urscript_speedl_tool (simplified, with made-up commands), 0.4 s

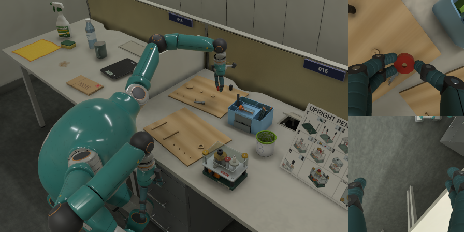R -146 970 874, 0 100 0, 28 0 96, 126, tips 0 -75 146, 12 74 147, -12 74 147. L 162 1073 1687, 1 100 2, 9 2 -100, 25, tips 0 21 145, 12 -22 146, -12 -21 146. Base. Camera 1196, -4 59 81, 100 7 0

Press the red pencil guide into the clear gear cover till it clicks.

right: speedl(in_tool([0.000, 0.000, 0.000, 0.00, 0.00, 0.00]), a=5)
right: rq_move(0)
right: set_thumb([0.000, 0.000, 0.000])
right: set_index([0.000, 0.000, 0.000])
right: set_middle([0.000, 0.000, 0.000])
left: speedl(in_tool([-0.037, 0.234, -0.070, 0.01, 0.00, 0.63]), a=5)
left: rq_move(234)
left: set_thumb([0.000, 0.000, 0.000])
left: set_index([0.000, 0.000, 0.000])
left: set_middle([0.000, 0.000, 0.000])
set_base([0.000, 0.000, 0.000])
